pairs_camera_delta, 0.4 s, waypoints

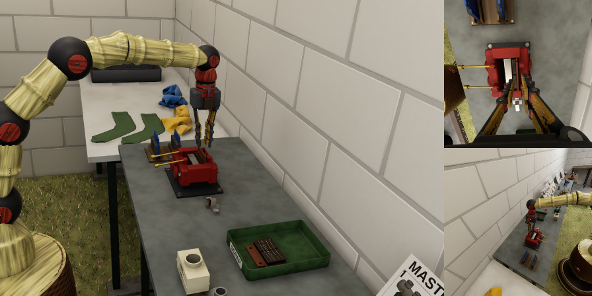R -63 -26 1435, -6 90 43, 95 -9 31, 17. Base. Camera 757, 7 -90 -43

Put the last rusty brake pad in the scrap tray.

position x=-2 y=+3 z=+5 rotation rx=+0.5 ry=-0.2 rz=+0.4 | base forward=+0 left=+0 turn_left=+0.0
